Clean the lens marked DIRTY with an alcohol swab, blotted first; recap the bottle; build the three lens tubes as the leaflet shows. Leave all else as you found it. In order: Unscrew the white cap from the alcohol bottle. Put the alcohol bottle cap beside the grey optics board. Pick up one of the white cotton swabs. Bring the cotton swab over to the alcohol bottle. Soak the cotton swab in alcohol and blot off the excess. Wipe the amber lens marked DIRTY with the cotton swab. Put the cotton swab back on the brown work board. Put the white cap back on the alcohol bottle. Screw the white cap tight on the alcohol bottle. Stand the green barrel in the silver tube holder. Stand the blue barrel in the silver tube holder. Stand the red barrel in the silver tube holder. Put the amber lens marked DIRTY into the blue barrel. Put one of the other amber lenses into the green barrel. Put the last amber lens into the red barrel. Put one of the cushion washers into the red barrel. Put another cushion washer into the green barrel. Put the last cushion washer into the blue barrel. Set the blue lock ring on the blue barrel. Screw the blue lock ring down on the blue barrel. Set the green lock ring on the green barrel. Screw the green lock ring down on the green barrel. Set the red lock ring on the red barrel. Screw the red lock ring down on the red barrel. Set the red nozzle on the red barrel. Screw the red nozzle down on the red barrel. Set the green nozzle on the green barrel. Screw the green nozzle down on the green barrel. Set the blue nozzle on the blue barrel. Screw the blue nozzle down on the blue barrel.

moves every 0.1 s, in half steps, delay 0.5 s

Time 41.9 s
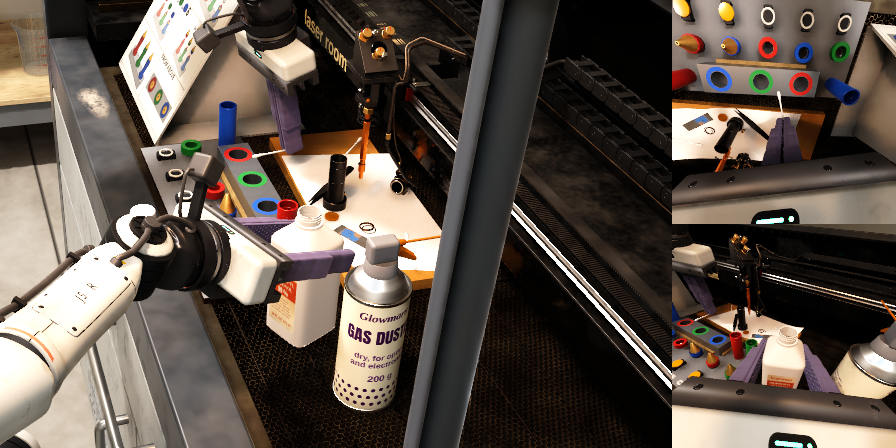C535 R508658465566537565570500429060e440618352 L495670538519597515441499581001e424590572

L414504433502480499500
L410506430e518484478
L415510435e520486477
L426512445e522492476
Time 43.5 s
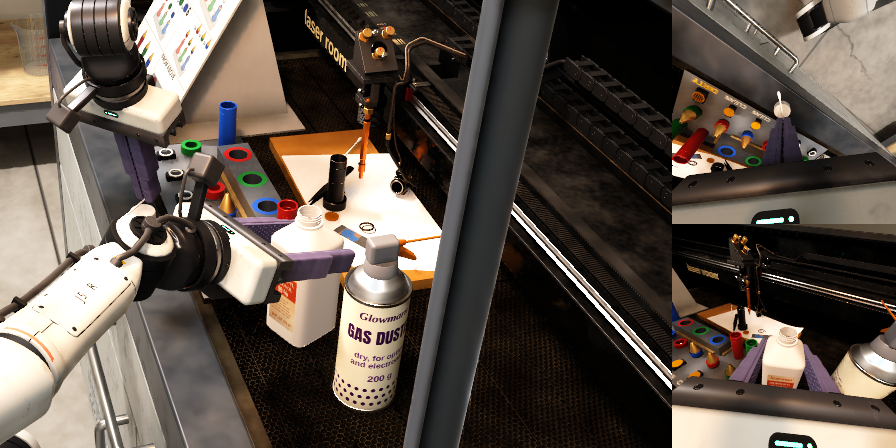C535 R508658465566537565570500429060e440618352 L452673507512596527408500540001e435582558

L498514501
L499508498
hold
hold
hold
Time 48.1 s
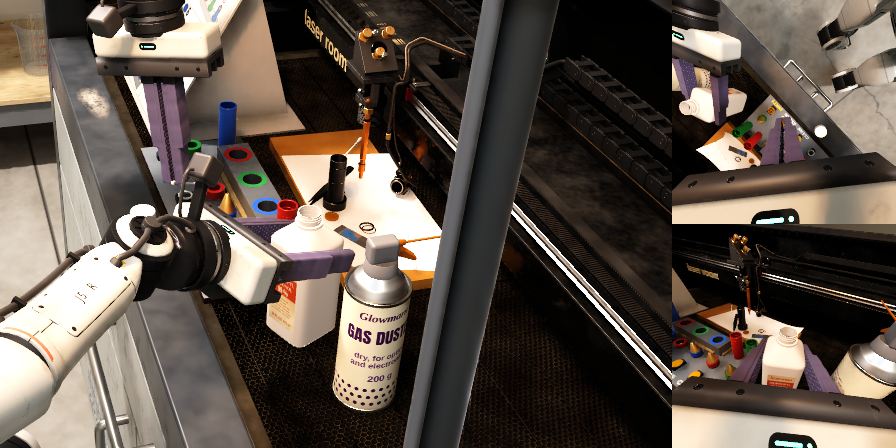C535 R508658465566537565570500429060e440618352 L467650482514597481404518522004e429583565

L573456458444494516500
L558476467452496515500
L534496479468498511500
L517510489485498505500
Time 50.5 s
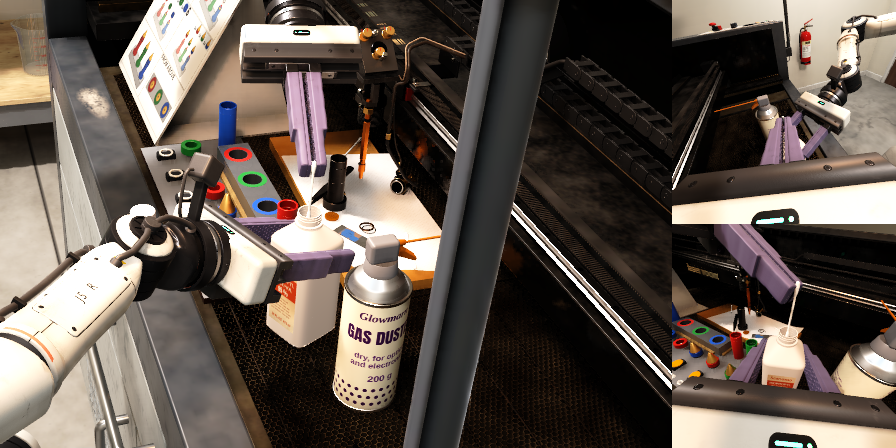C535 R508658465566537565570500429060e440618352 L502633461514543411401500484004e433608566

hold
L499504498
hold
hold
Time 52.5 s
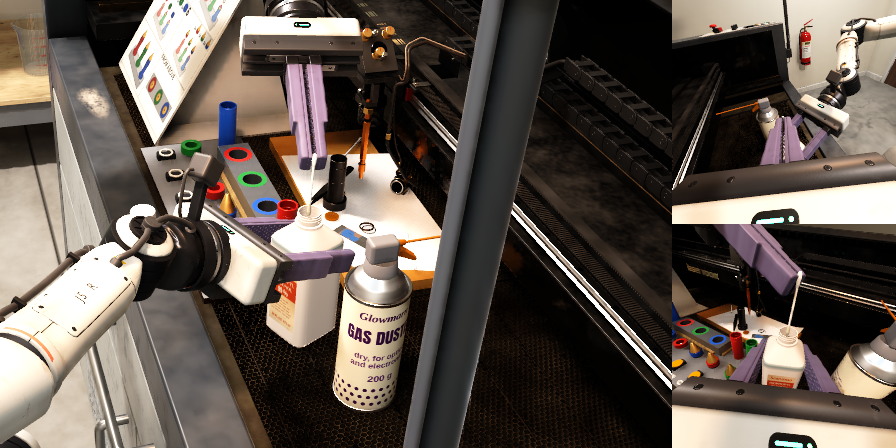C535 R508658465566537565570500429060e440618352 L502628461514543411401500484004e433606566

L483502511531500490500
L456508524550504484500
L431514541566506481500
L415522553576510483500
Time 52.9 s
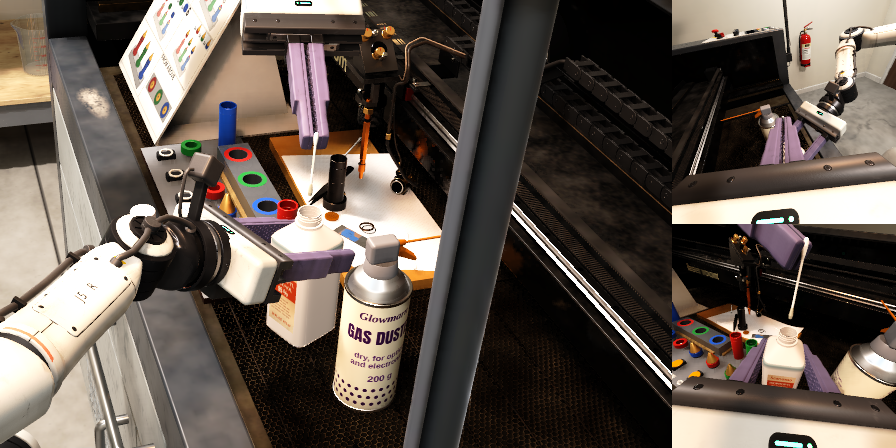C535 R508658465566537565570500429060e440618352 L502624461514543411401500484004e433603566

L404530558580514486500
L401540562580516490500
L401548562578518495500
L405556560574518502500e512440452
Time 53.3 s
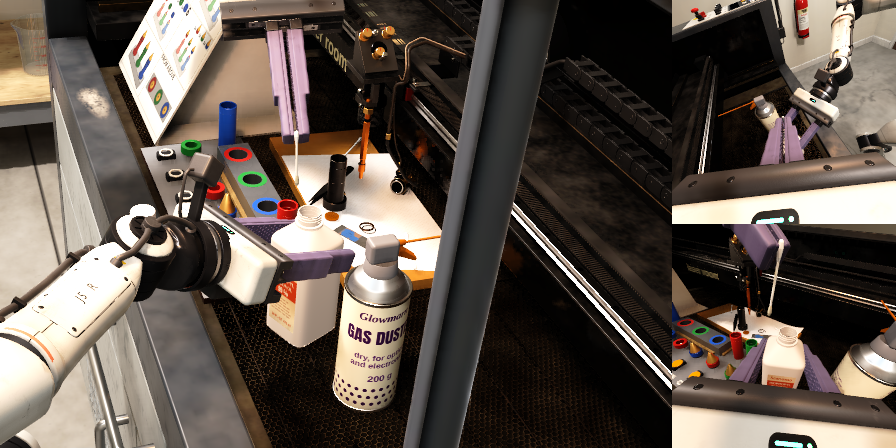C535 R508658465566537565570500429060e440618352 L496625465518564425402513488004e431595567

L409564556571516503500
L417574549563516507500
L428584544555514509500
L442592535547512510500
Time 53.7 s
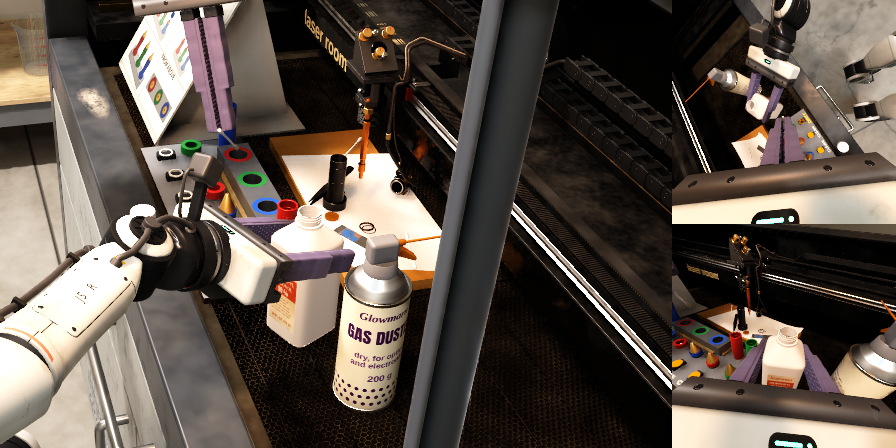C535 R508658465566537565570500429060e440618352 L475632478523593470404527510004e426579566

L455596526538510510500
L470588517525506506500
L483572511512502503500e533526457
L493550504e518518478
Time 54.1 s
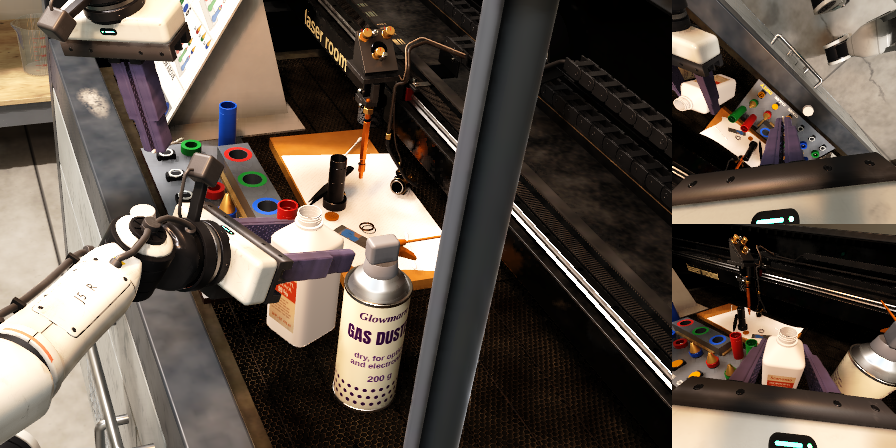C535 R508658465566537565570500429060e440618352 L457646490520597516407514532004e430568554

L497530499
L499516498
L500510500
L500506500
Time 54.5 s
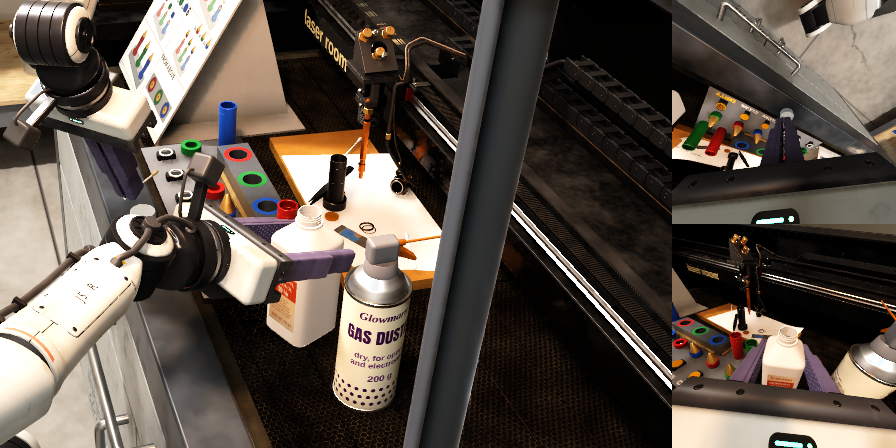C535 R508658465566537565570500429060e440618352 L448666496518590539408501540004e442571538

hold
hold
hold
L500506500
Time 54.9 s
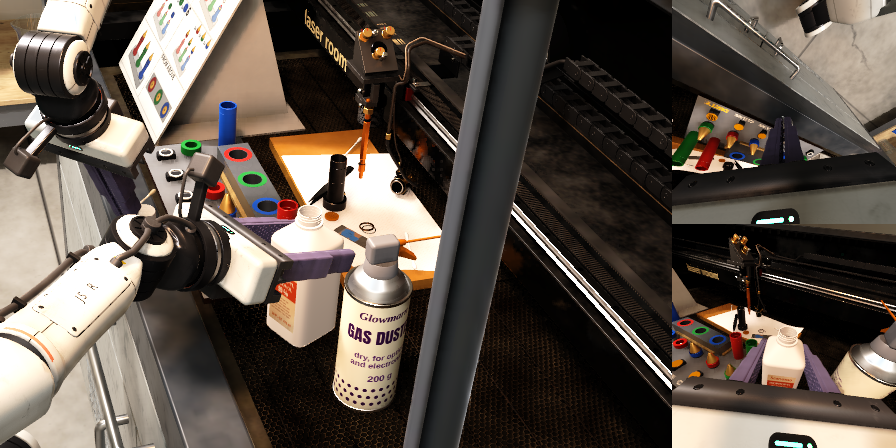C535 R508658465566537565570500429060e440618352 L448672496517590539408500540004e445575534

L500512500
L500512500
L500508500500502500510
L500504500500502500508
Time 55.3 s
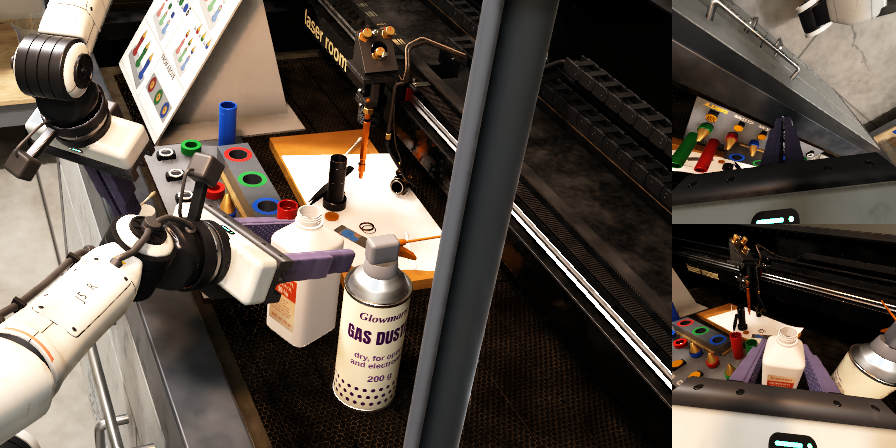C535 R508658465566537565570500429060e440618352 L448673496517590539408500540004e445575534

hold
hold
hold
hold
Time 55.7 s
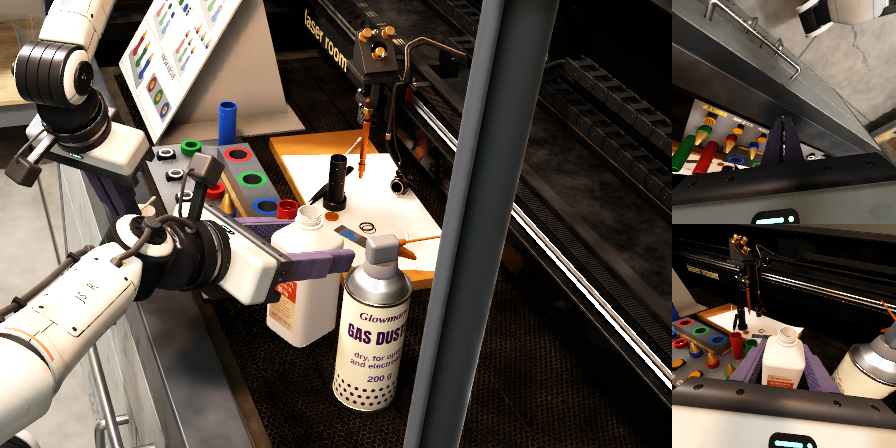C535 R508658465566537565570500429060e440618352 L448675496517590539408500540004e446576534

hold
hold
L503502510502500499500
L506506517504500498500
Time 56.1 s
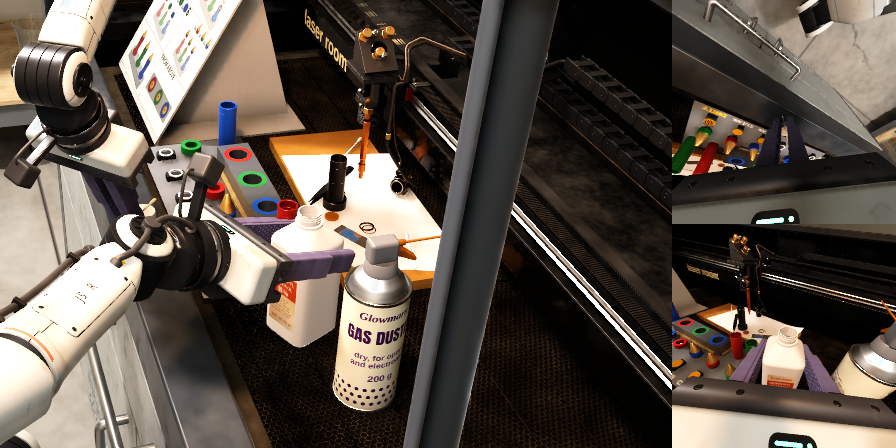C535 R508658465566537565570500429060e440618352 L448675496518590539409500541012e446577534

L504508513
L502506508503500501500
hold
hold
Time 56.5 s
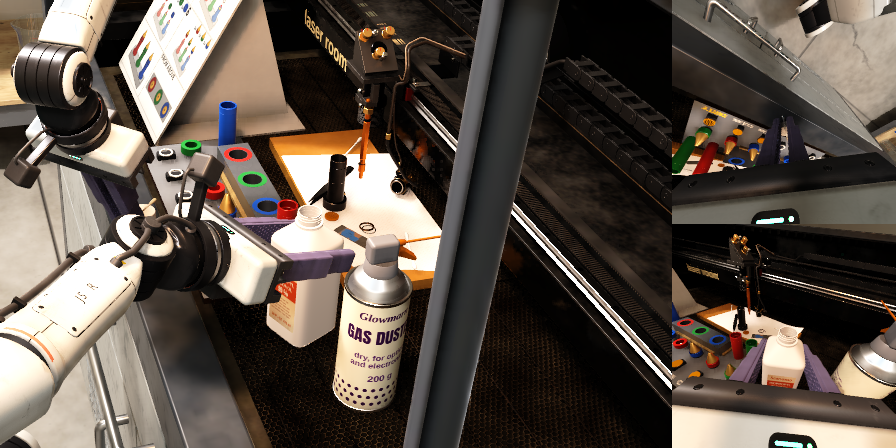C535 R508658465566537565570500429060e440618352 L448675496518590539409500541012e446577534

L500500500500500500488
hold
hold
hold
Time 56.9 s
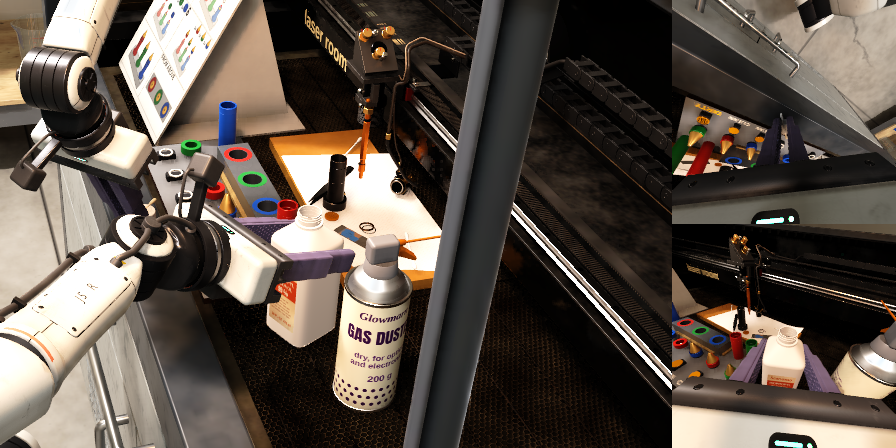C535 R508658465566537565570500429060e440618352 L449677499518589541409499541012e446577535

hold
hold
hold
hold
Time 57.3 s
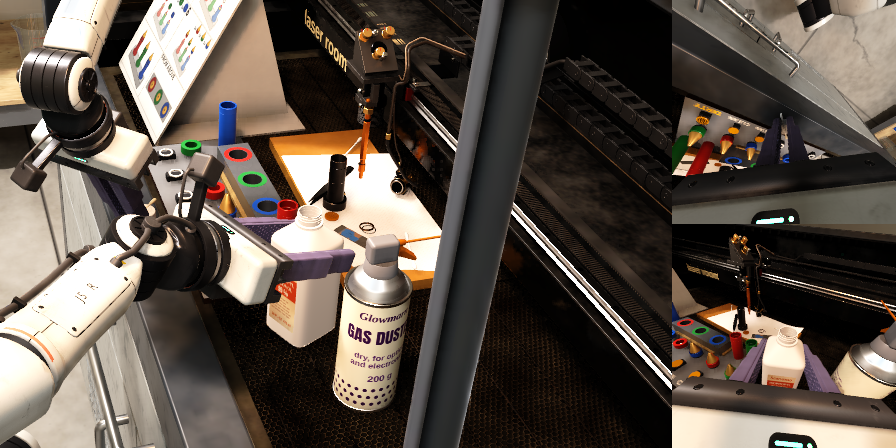C535 R508658465566537565570500429060e440618352 L449677499518589541409499541012e446577534

L500490500
L502474499
L513450500
L531432500498502501500
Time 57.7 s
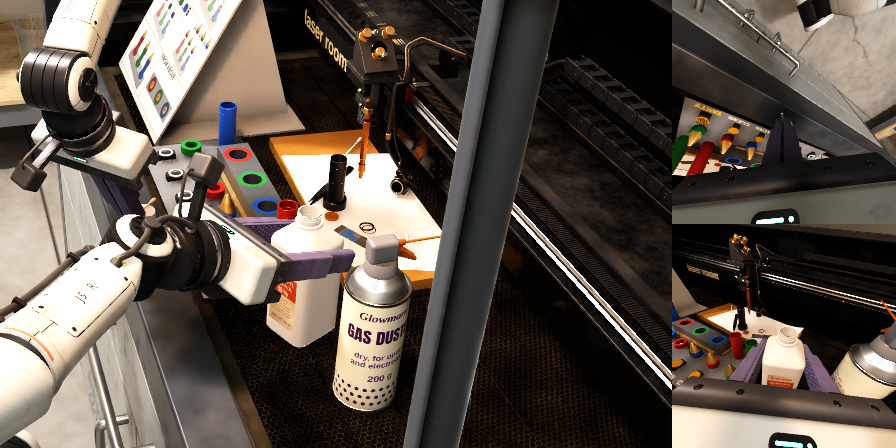C535 R508658465566537565570500429060e440618352 L449677499518589541409499541001e446577534

L561432501495506503500
L585440501495508503500
L601456502495506503500
L608470503495506503500e500502504
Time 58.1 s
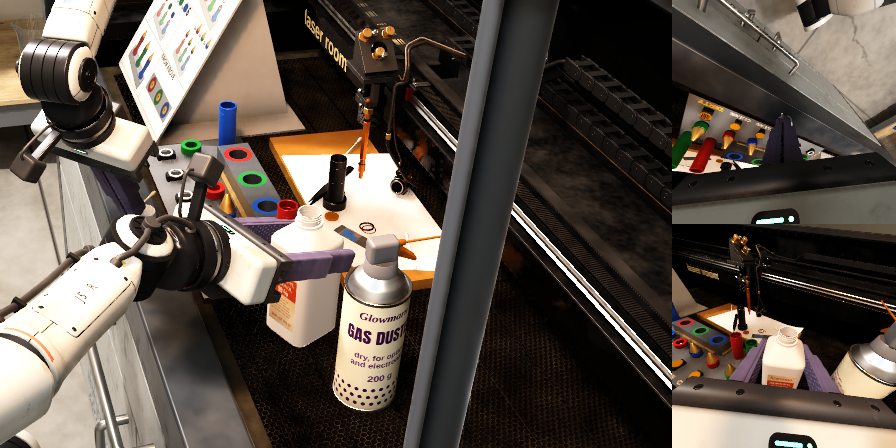C535 R508658465566537565570500429060e440618352 L449673499518589541409499541001e445576535

L611482504495508503500e508508494
L613492503494508501500e515516486
L614502502496508500500
L614510502496508500500
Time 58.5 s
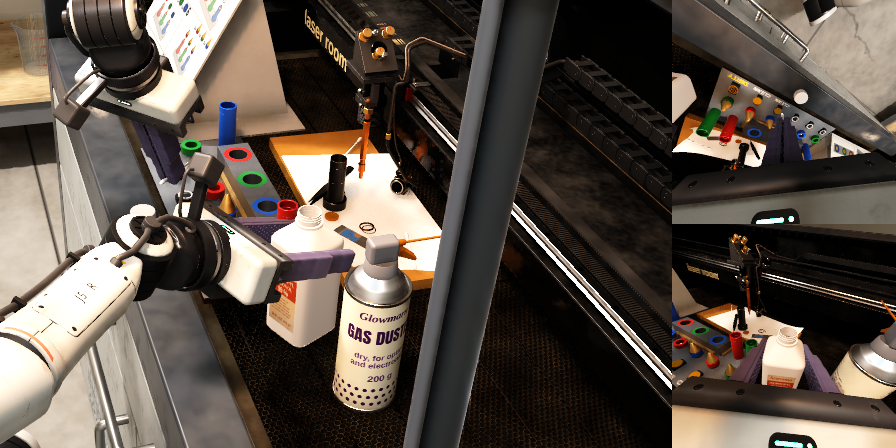C535 R508658465566537565570500429060e440618352 L464659499517591537410499544001e440571543

L613522503493508499500
L608534503493508499500
L601550502495508498500
L589562499495506498500
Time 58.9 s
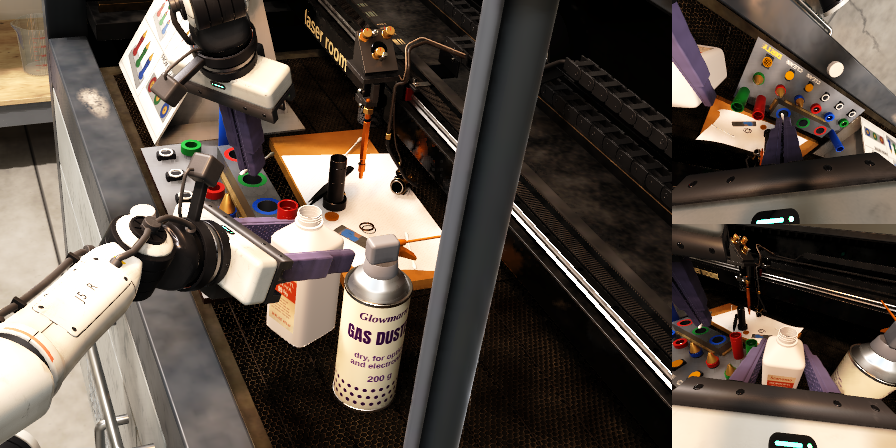C535 R508658465566537565570500429060e440618352 L488655499516593532413498548001e441573542

L560566500497504499500
L532562498499504498500
L514544497
L504526498
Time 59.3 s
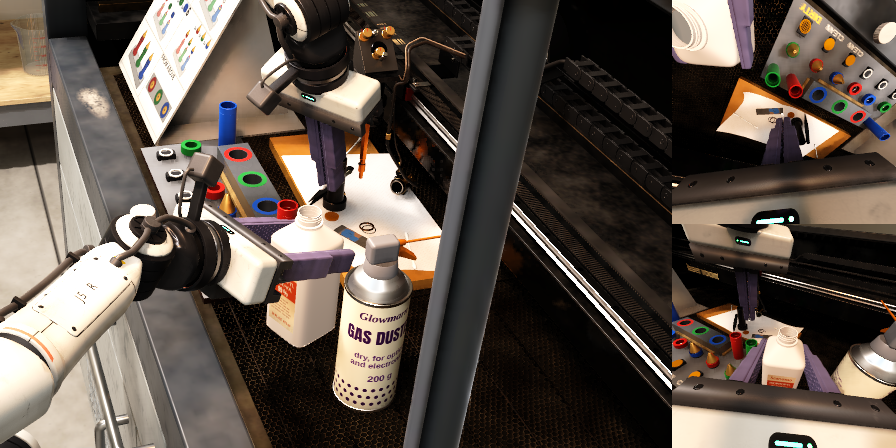C535 R508658465566537565570500429060e440618352 L512661499515595527415498553001e448582534

L499514498
L500510500
L500506500
L500504500
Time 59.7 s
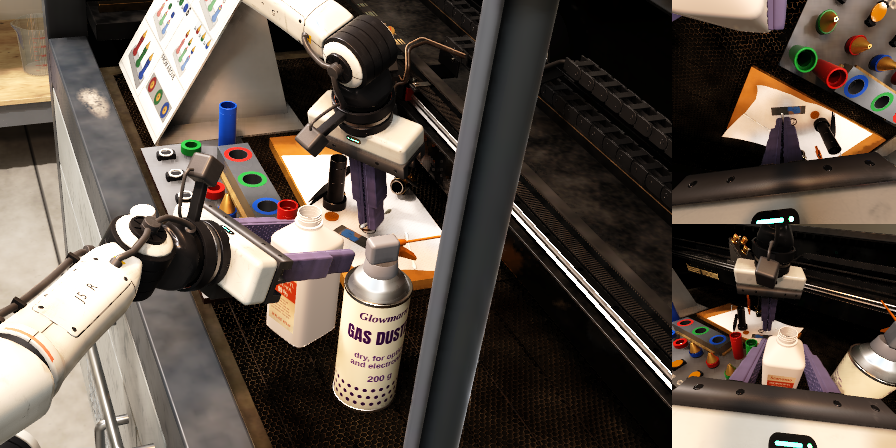C535 R508658465566537565570500429060e440618352 L523674499515596524417499556001e453593526

hold
L500502500
hold
hold
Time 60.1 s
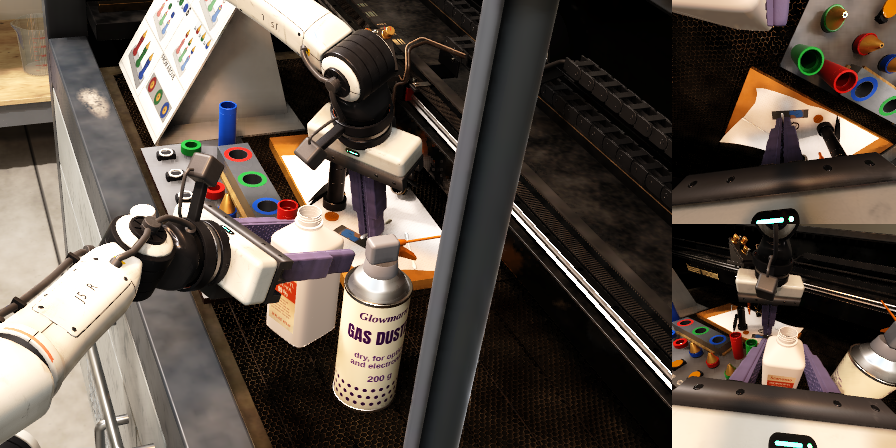C535 R508658465566537565570500429060e440618352 L523677499516596524417500556001e453595526

hold
hold
hold
hold
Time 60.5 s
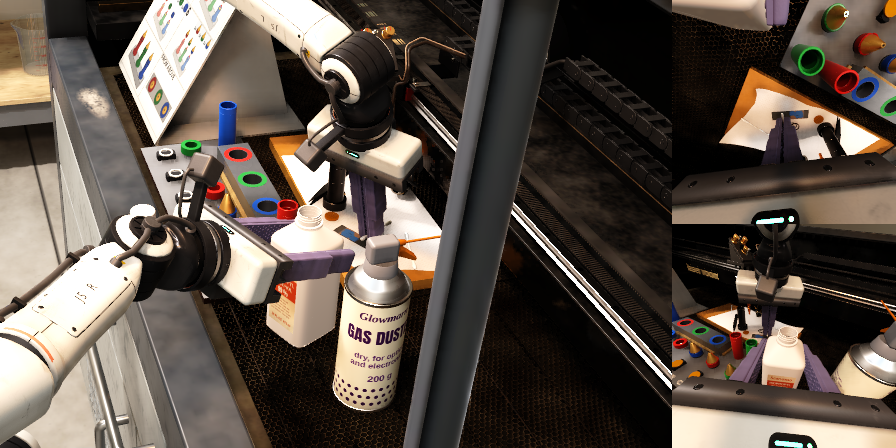C535 R508658465566537565570500429060e440618352 L523677499516596524417500556001e453595526

L499502498
hold
hold
hold
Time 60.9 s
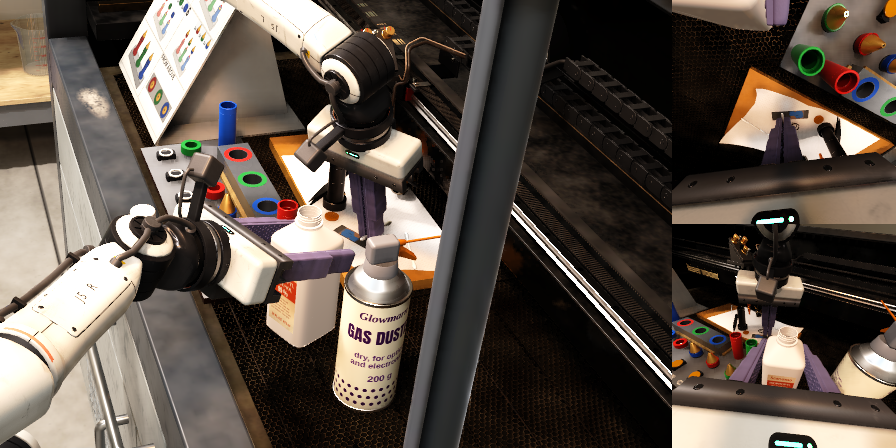C535 R508658465566537565570500429060e440618352 L523677499516596524417500556001e453595526

hold
hold
L501502502
hold
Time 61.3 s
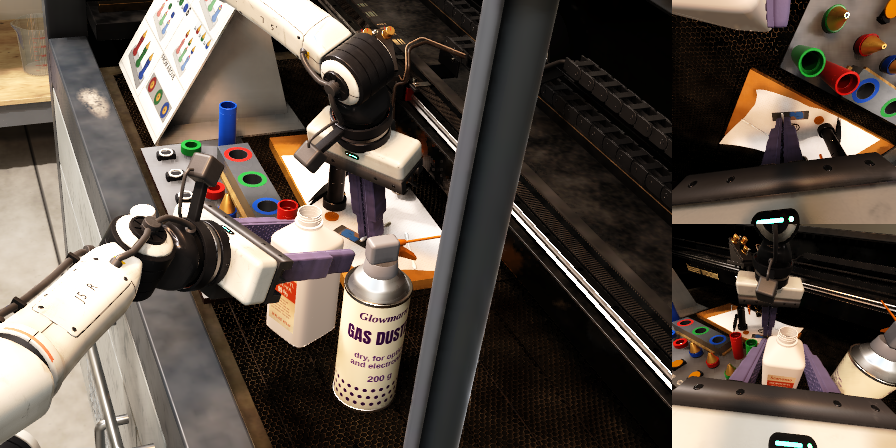C535 R508658465566537565570500429060e440618352 L523677499516596524417500556001e453595526

hold
hold
hold
hold
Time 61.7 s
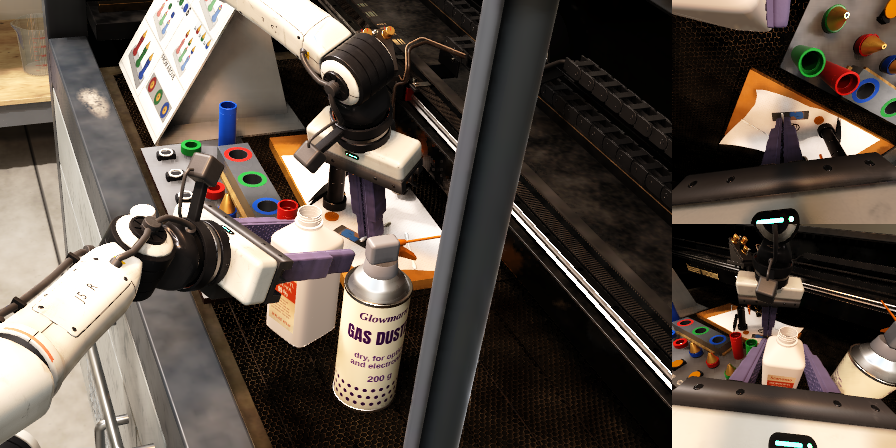C535 R508658465566537565570500429060e440618352 L523677499516596524417500556001e453595526

hold
hold
hold
hold
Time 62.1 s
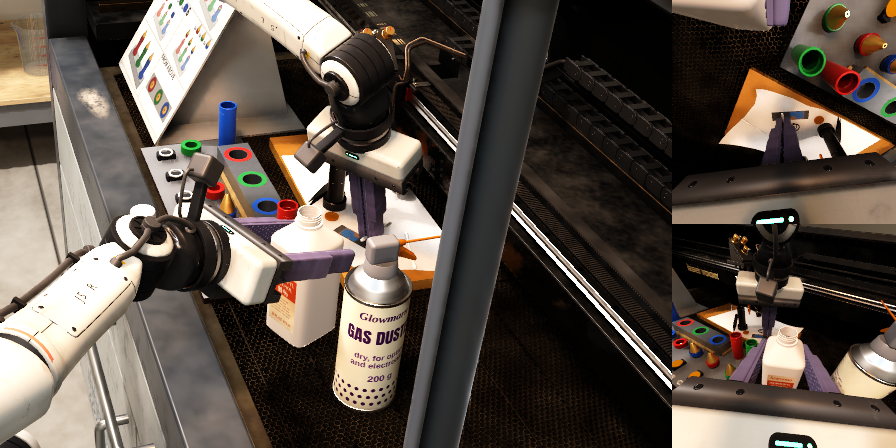C535 R508658465566537565570500429060e440618352 L523677499516596525417500556001e453596526

hold
hold
hold
hold
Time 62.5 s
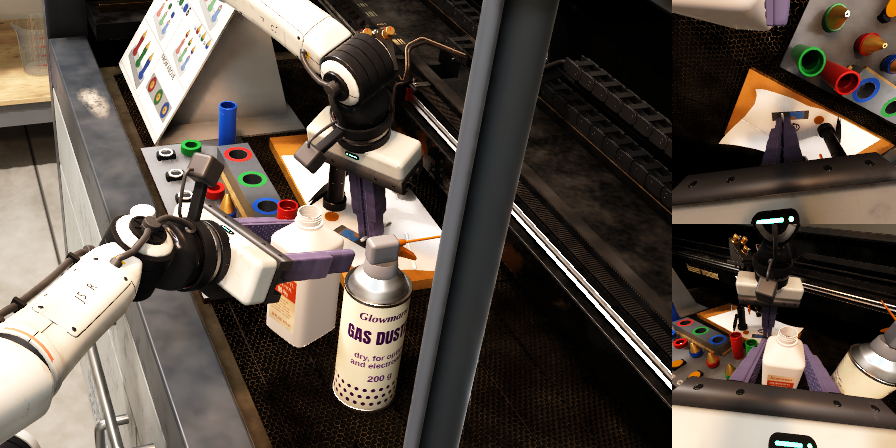C535 R508658465566537565570500429060e440618352 L523677499516596525417500556001e453596526

hold
hold
hold
hold
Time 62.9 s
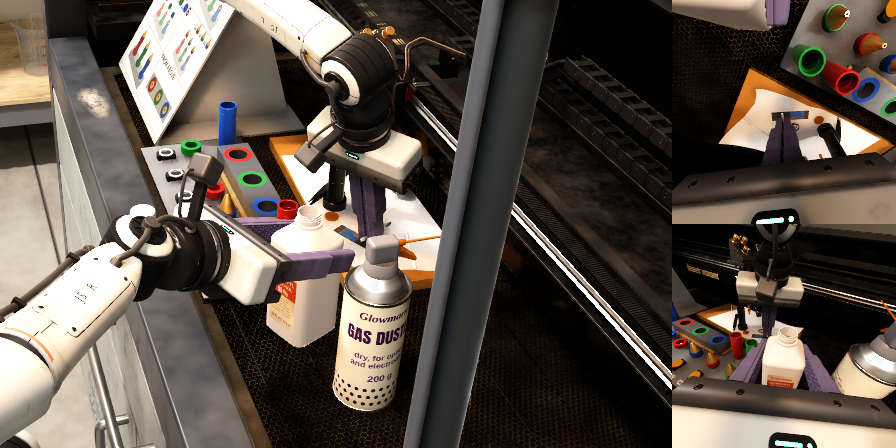C535 R508658465566537565570500429060e440618352 L523677499516596525417500556001e453596525

hold
hold
hold
hold
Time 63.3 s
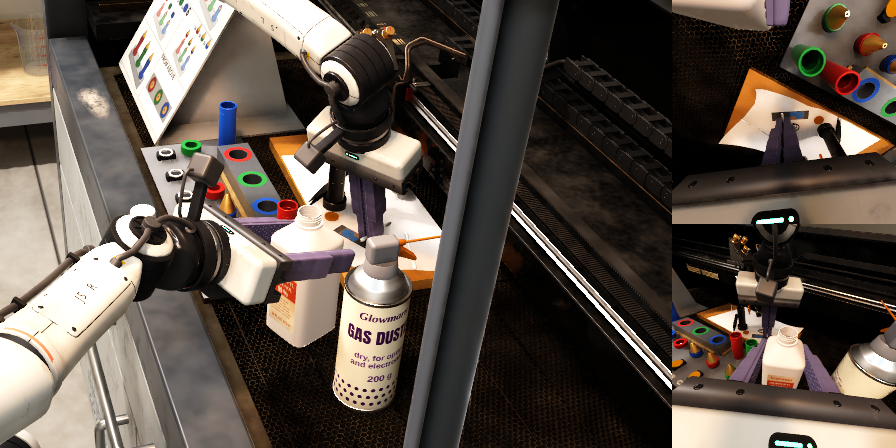C535 R508658465566537565570500429060e440618352 L523677499516596525417500556001e453596525

hold
hold
hold
hold
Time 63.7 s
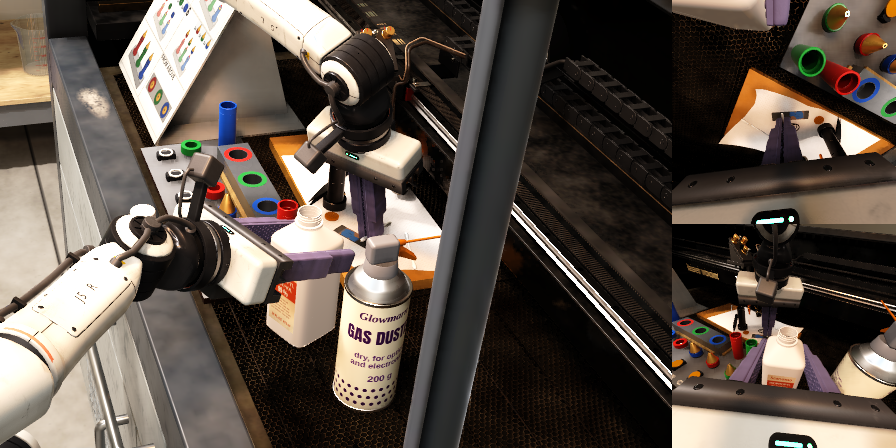C535 R508658465566537565570500429060e440618352 L523677499516596525417500556001e453596526

hold
hold
hold
hold
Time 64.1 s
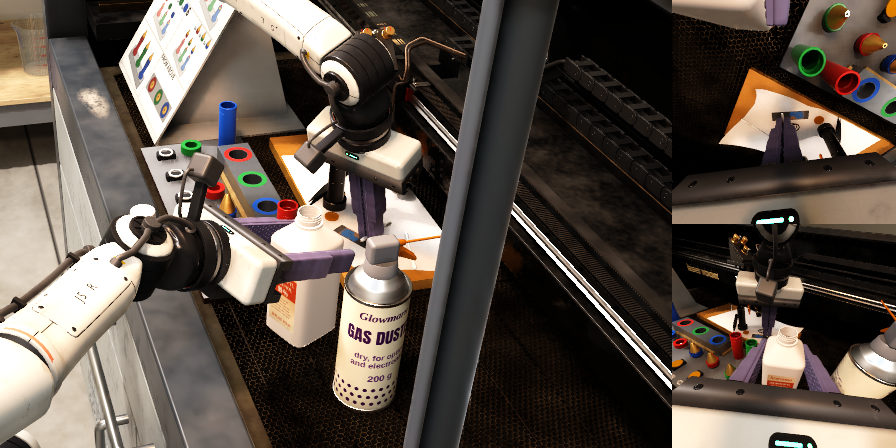C535 R508658465566537565570500429060e440618352 L523677499516596525417500556001e453596526

hold
hold
hold
hold
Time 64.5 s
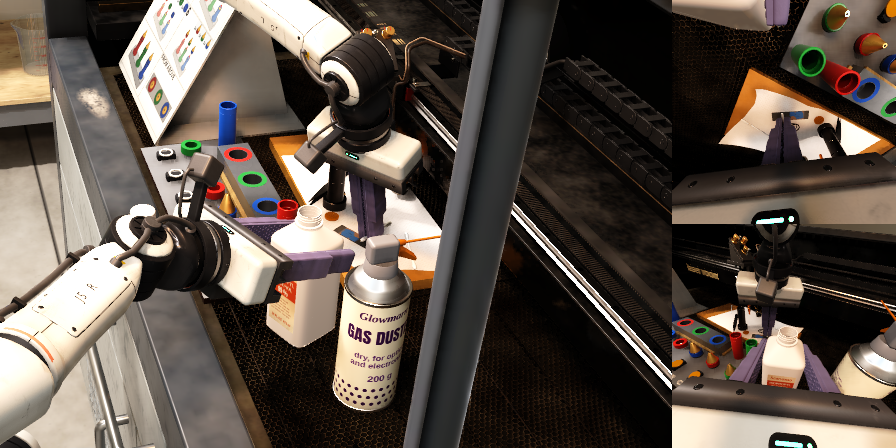C535 R508658465566537565570500429060e440618352 L523677499516596525417500556001e453596526

hold
hold
hold
hold
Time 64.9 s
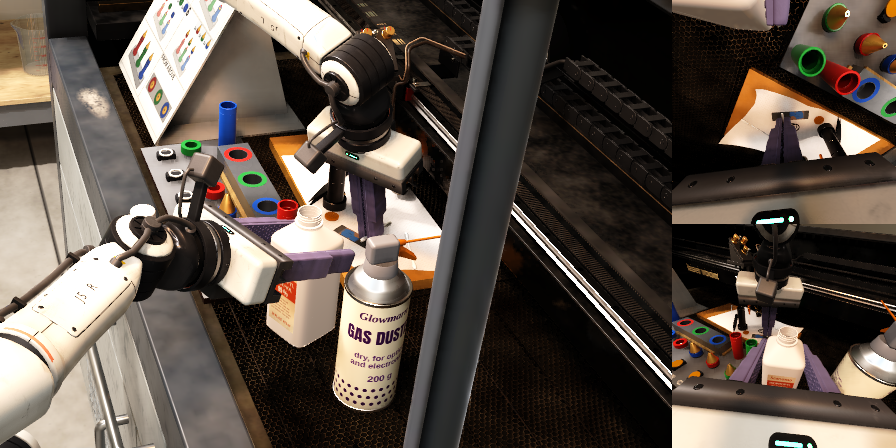C535 R508658465566537565570500429060e440618352 L523677499516596525417500556001e453596526

L500490500
L497474499
L494444496
L484420494
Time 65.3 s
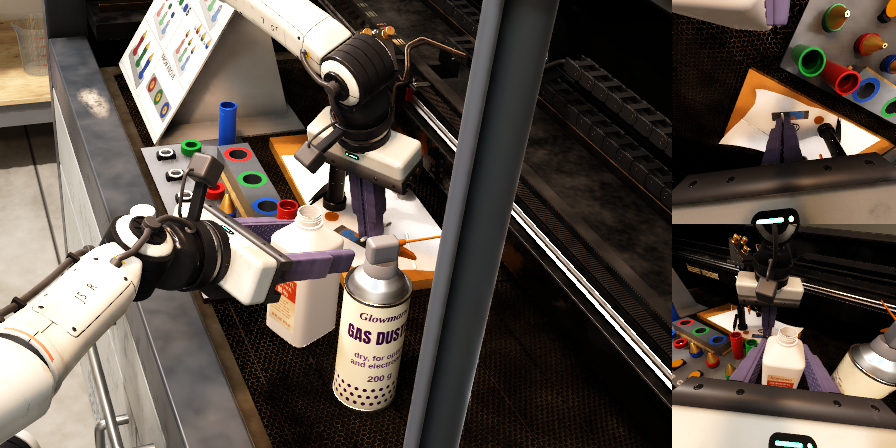C535 R508658465566537565570500429060e440618352 L523677499516596525417500556001e453596526

L462408490
L438412483496498500500e470434539
L420434472470486497500
L408458463442474495500
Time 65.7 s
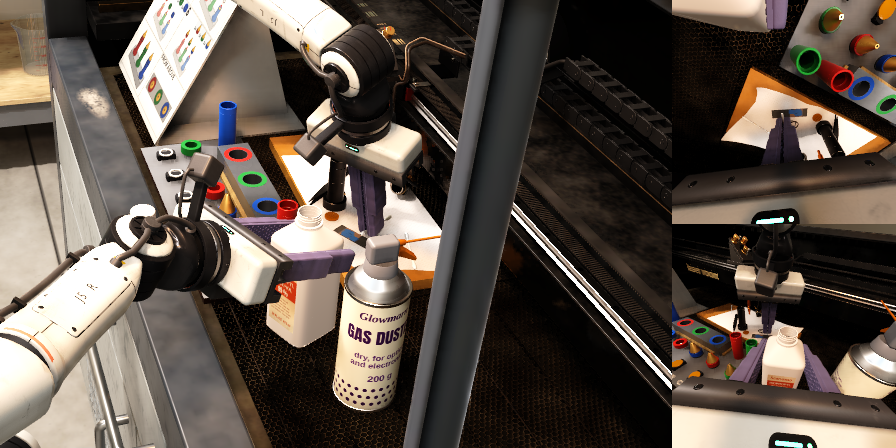C535 R508658465566537565570500429060e440618352 L523673499516596524417500556001e453594526

L411478459426470498500
L419492457419468504500
L426504458417468512500
L431512460418472518500
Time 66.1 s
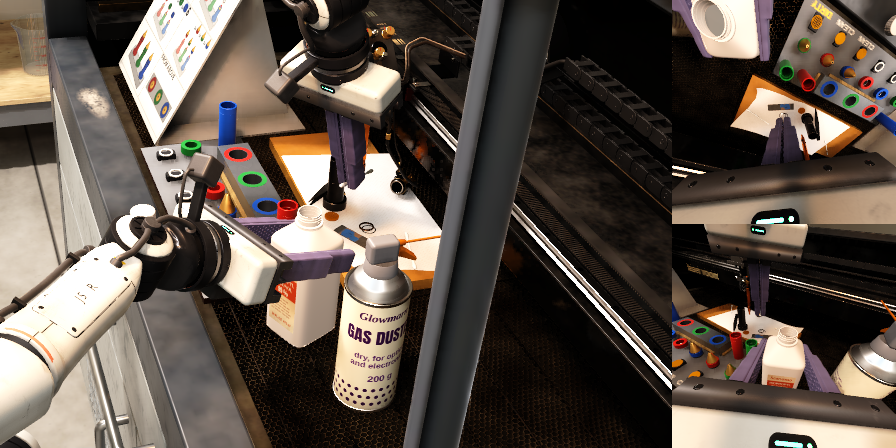C535 R508658465566537565570500429060e440618352 L513654496517596521416503554001e449582532

L438522464418474523500
L444530467419478526500
L457538476430482525500
L471544485443486524500
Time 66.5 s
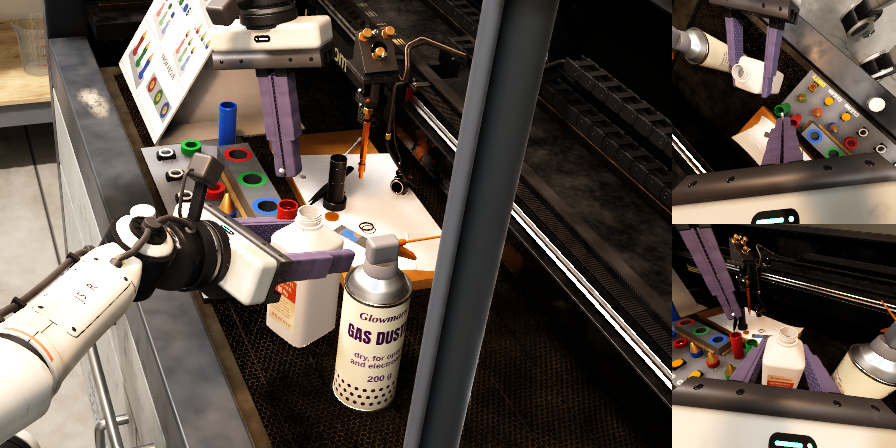C535 R508658465566537565570500429060e440618352 L494650487518594471407526525001e434584560

L485538492461492517500
L495528498478496509500
L499518498489498505500
L497512499
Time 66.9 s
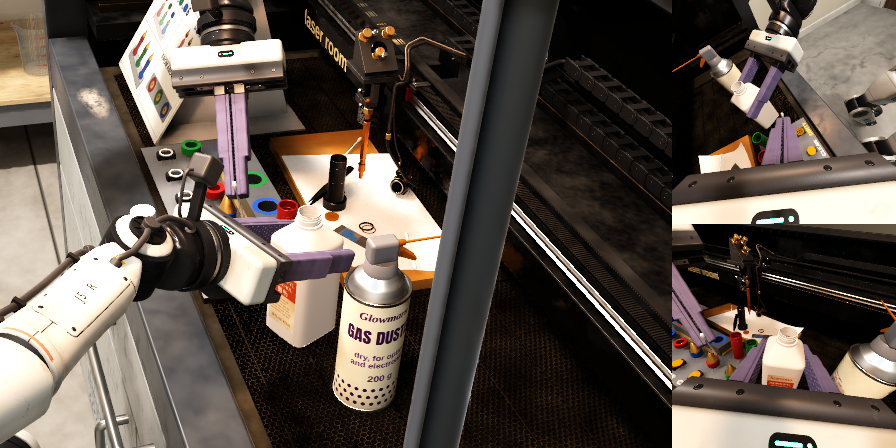C535 R508658465566537565570500429060e440618352 L481655480513566426401514495001e417602578

L499504498498500501500
hold
hold
hold
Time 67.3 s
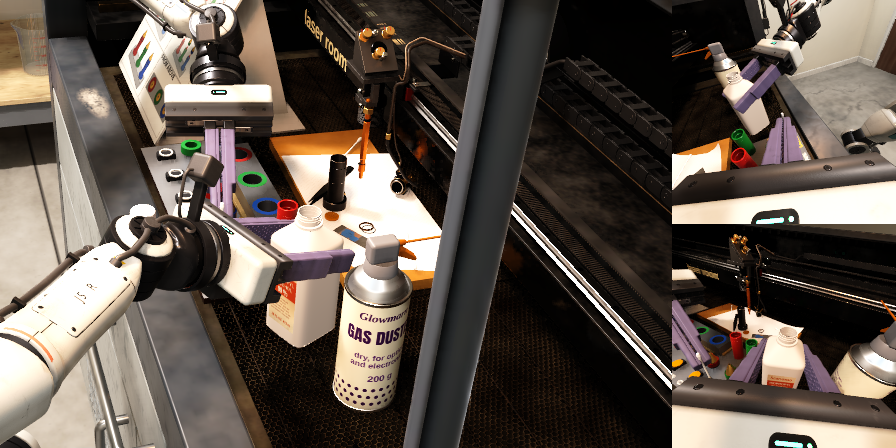C535 R508658465566537565570500429060e440618352 L478663479512546412401501487001e412612581

L500510500
L500518500
L501516502
L501508502
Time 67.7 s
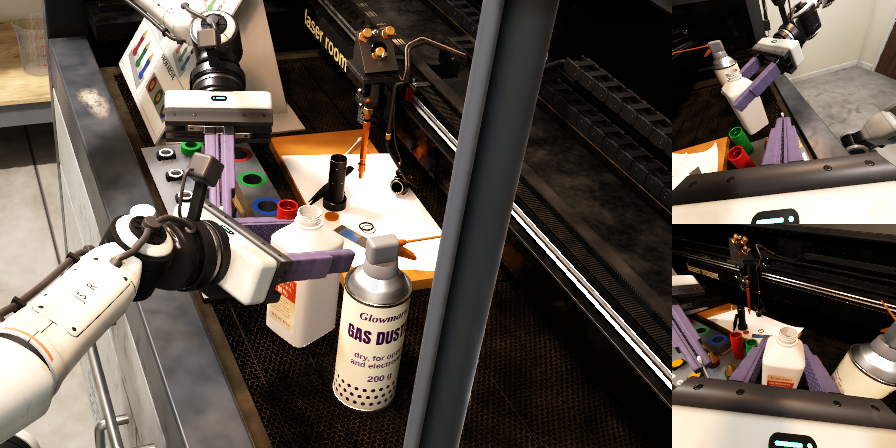C535 R508658465566537565570500429060e440618352 L478663478511545411401500487001e412614581

L500504500
hold
hold
L508502503
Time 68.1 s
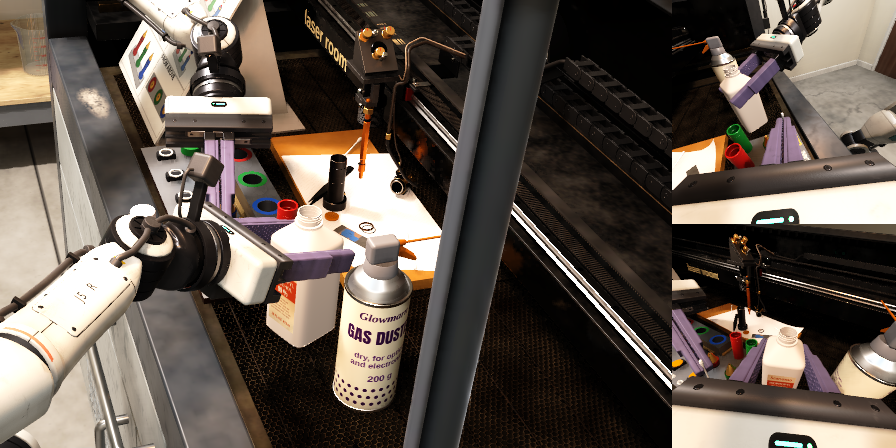C535 R508658465566537565570500429060e440618352 L478666478511545411401500487001e412614581

L513502505
L504502503
L488502499
L479502497
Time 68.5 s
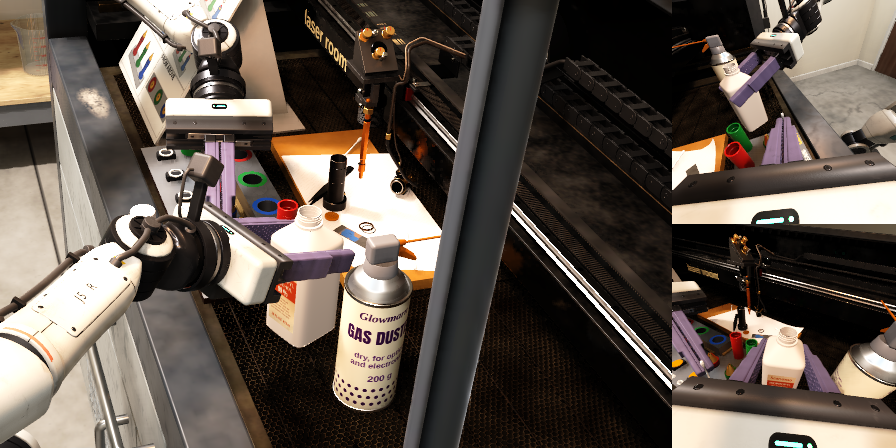C535 R508658465566537565570500429060e440618352 L478666479511545411401500487001e412615581

L479502497
L496502500
L512502503e513496494
L522502505e520498490
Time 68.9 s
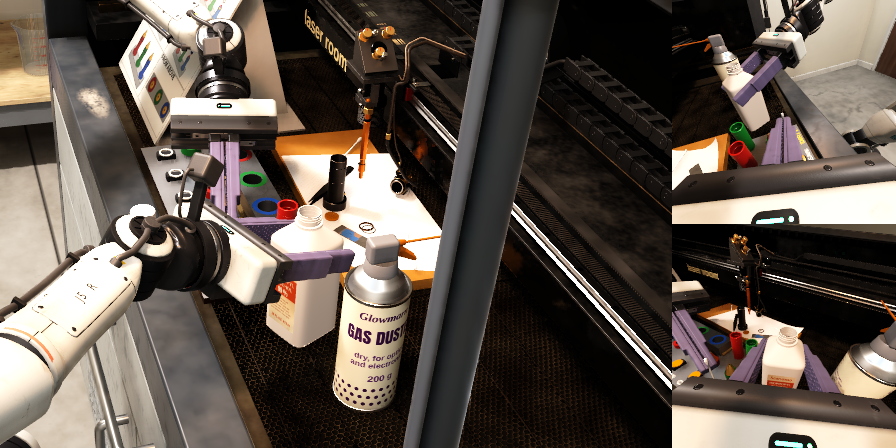C535 R508658465566537565570500429060e440618352 L479666479511545411401500487001e413615580

L521502503e516500492
L504502500
L488502499
L479502497
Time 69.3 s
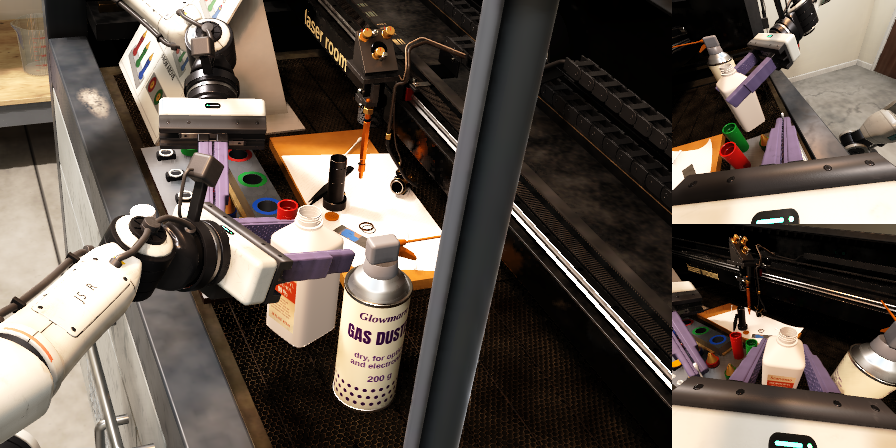C535 R508658465566537565570500429060e440618352 L476666479511545411401500487001e411614582

L480502496
L495502498
L512502501
L521502503
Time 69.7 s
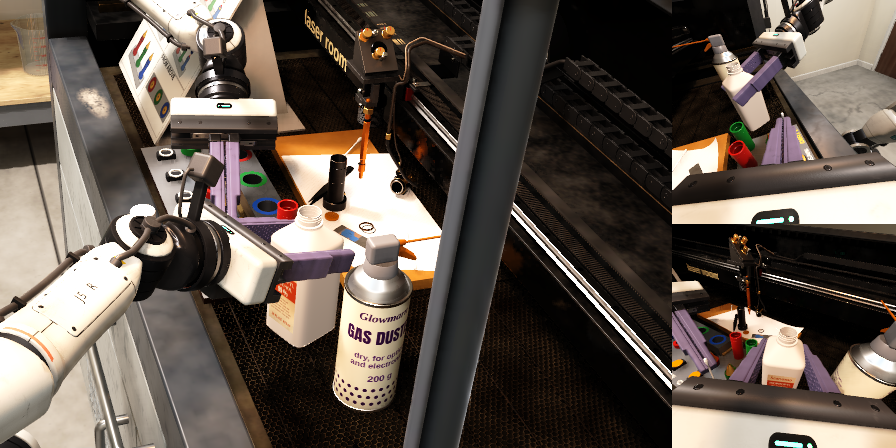C535 R508658465566537565570500429060e440618352 L479666479511545411401500487001e413614580

L521502503
L505502502
L488502499
L479502497
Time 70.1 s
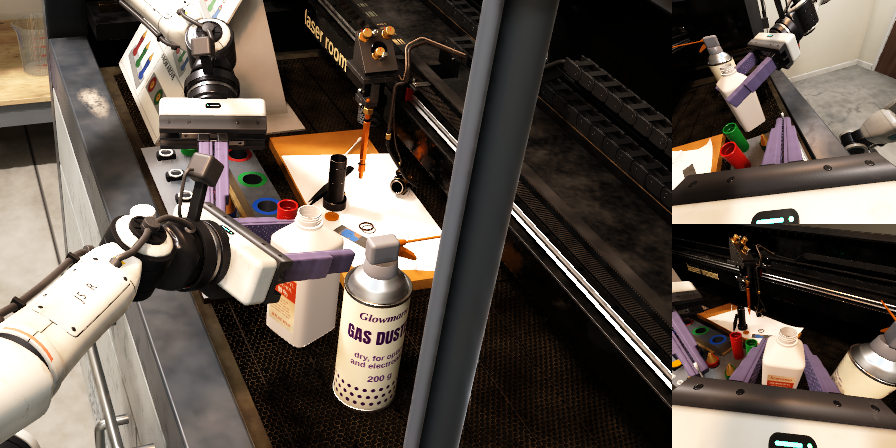C535 R508658465566537565570500429060e440618352 L476666479511545411401500487001e411614582

L479502497
L496502500
L512502501
L521502503
